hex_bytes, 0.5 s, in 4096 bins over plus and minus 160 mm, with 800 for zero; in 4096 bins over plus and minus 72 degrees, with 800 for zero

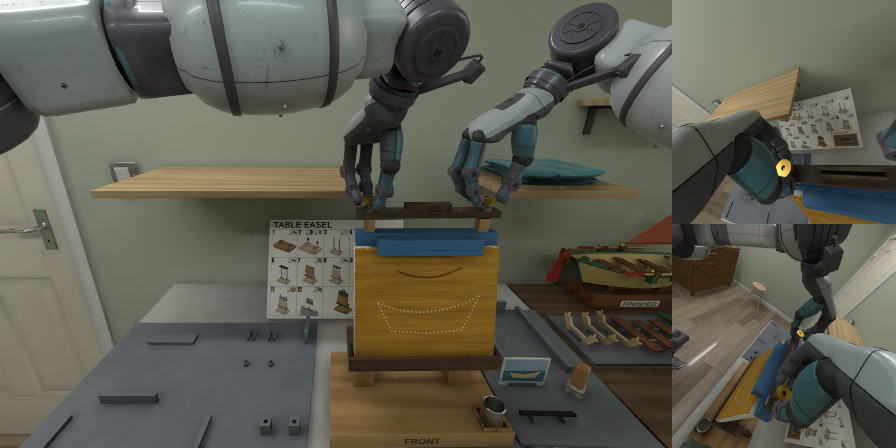R 261 132 516, 2 100 2, -100 2 0, 26, tips 21 35 153, 34 81 155, 9 81 155. L 60 137 515, 2 100 2, 50 0 -87, 26, tips 22 -35 153, 33 -82 154, 9 -81 154. Base. Head 0 20. Camera 1389, 0 34 94, 100 0 0

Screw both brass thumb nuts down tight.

7F77F9803802808747F448138D47C47F678A7DD7F37977DB8087FF7F28007FA745F4681C7327B77F884C7DE7F48527D2800800800800800
